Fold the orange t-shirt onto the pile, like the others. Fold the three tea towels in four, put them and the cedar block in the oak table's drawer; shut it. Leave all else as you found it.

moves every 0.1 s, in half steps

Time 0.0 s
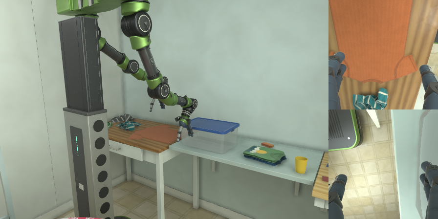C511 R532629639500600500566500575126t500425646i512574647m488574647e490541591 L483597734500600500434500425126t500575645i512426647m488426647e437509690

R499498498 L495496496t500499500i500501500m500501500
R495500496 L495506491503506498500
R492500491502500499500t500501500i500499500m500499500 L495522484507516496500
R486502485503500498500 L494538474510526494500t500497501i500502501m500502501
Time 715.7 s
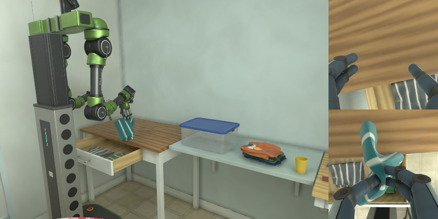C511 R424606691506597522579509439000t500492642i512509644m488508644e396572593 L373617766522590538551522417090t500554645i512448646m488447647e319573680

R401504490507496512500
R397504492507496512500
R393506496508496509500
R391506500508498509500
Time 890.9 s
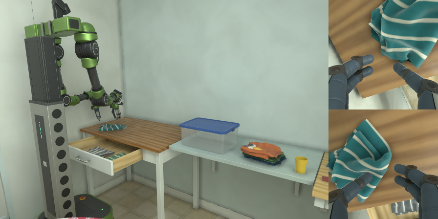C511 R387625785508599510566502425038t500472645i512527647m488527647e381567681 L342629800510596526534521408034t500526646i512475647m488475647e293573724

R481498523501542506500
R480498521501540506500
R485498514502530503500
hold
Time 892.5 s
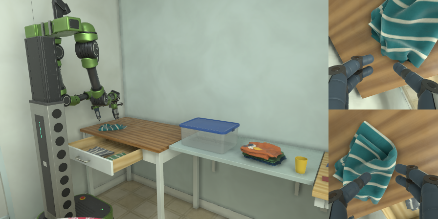C511 R384626789506599508551504414043t500469645i512529647m488530647e379566683 L342629800510596526533521408034t500526646i512475647m488475647e293573724

R504520495497470499500t500497500i500503500m500503500
R505520497497470499500
R505522497497470499500t500498500i500503500m500503500
R504524495497470499500t500498500i500502500m500502500
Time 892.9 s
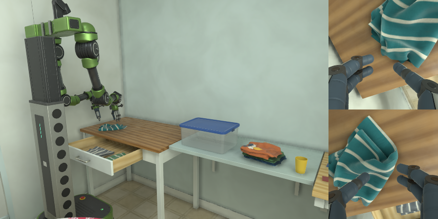C511 R385630789506600507565502424048t500467645i512532647m488532647e381565685 L342629800510596526533521408034t500526646i512475647m488475647e293573724

R504526495497470499500
R504526495499470498500
R502528496499472498500
R501532495499472498500
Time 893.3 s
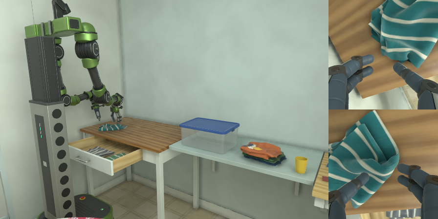C511 R386635788505600507577500436050t500466645i512533647m488533647e382563688 L342629800510596526533521408034t500526646i512475647m488475647e293573724

R501532497499472498500
R501532497499472498500
R501532497499472498500
R501528497499480498500
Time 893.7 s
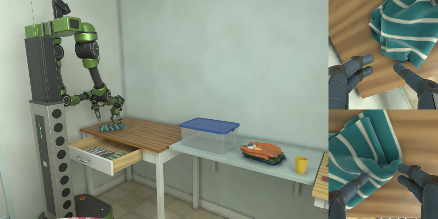C511 R386640788505600507586499449050t500466645i512533647m488533647e383561692 L342629800510596526533521408034t500526646i512475647m488475647e293573724

R501526497
R500524496
R501522497
R501516497
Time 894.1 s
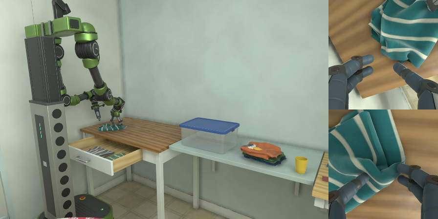C511 R386645788506600507587499451050t500466645i512533647m488533647e384560695 L342629800510596526533521408034t500526646i512475647m488475647e293573724

hold
hold
Rt500503500i500497500m500497500
Rt500510498i500492498m500492498
Rt500520494i500484496m500484496
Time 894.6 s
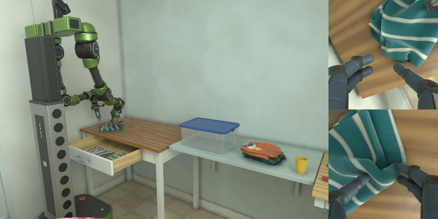C511 R386645788506600507587499451044t500469645i512530646m488530647e384559695 L342629800510596526533521408034t500526646i512475647m488475647e293573724

Rt500526491i500479494m500479494
Rt500519494i500484496m500484496
Rt500507499i500492499m500492499
Rt500499503i500499502m500499502
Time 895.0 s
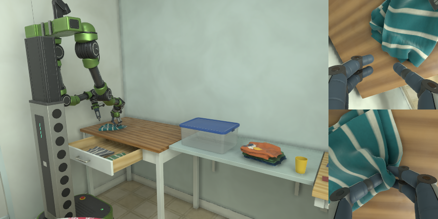C511 R386645788506600507587499451003t500492638i512512642m488512642e384559695 L342629800510596526533521408034t500526646i512475647m488475647e293573724

Rt500494504i500503502m500503502
Rt500489505i500508503m500508503
Rt500486504i500511503m500511503
Rt500489503
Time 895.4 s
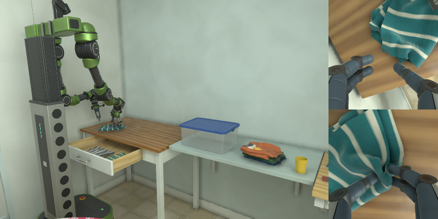C511 R386645788506600507587499451020t500481644i512518645m488518645e384559695 L342629800510596526533521408034t500526646i512475647m488475647e293573724

hold
Rt500499500i500501500m500501500
Rt500507499i500494499m500494499
Rt500502500i500498500m500498500
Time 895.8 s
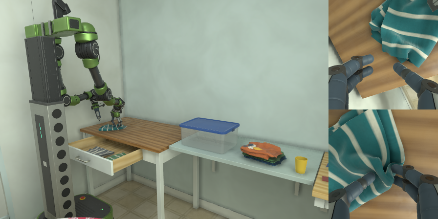C511 R386645788506600507587499451025t500479645i512521646m488521646e384559695 L342629800510596526533521408034t500526646i512475647m488475647e293573724

Rt500507498i500494499m500494499
Rt500501501i500499501m500498501
Rt500503499i500497499m500497499
Rt500511496i500491497m500491497
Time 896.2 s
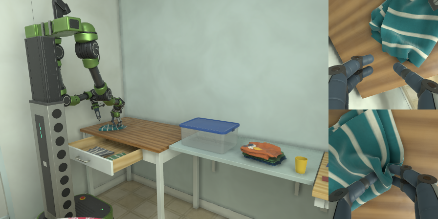C511 R386645788506600507587499451019t500482644i512518646m488517646e384559695 L342629800510596526533521408034t500526646i512475647m488475647e293573724

Rt500502499i500497499m500497499
Rt500509497i500493498m500492498
Rt500515494i500488496m500487496
Rt500519491i500484494m500484494
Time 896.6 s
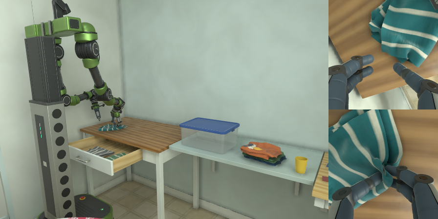C511 R386645788506600507587499451001t500492641i512510644m488509644e384559695 L342629800510596526533521408034t500526646i512475647m488475647e293573724

Rt500516492m500486494
Ri500486494
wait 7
R503496493501514502500
R507496489504526502500
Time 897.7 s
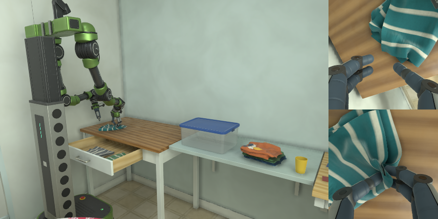C511 R386645788505600507586499448000t500492641i512510644m488509644e384560695 L342629800510596526533521408034t500526646i512475647m488475647e293573724

R510496485505536504500
R510496482507540503500
R510496482507540503500
R511498484507542503500
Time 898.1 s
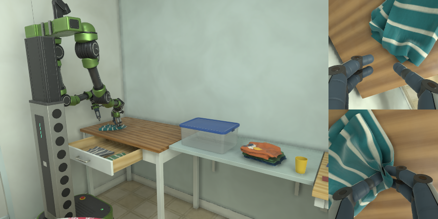C511 R388645785505599509572502431000t500492641i512510644m488509644e383564688 L342629800510596526533521408034t500526646i512475647m488475647e293573724

R510498485507542503500
R510498485507542503500
R510498485505538504500
R510500485506538506500
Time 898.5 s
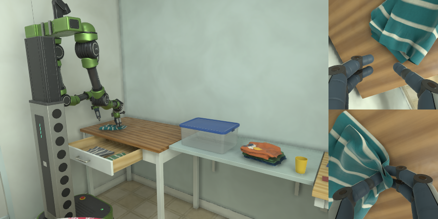C511 R390645783505599511554506416000t500492641i512510644m488509644e381567681 L342629800510596526533521408034t500526646i512475647m488475647e293573724

R510502485504536507500
R510502485504536507500
R507504484503536505500
R508504486505536504500
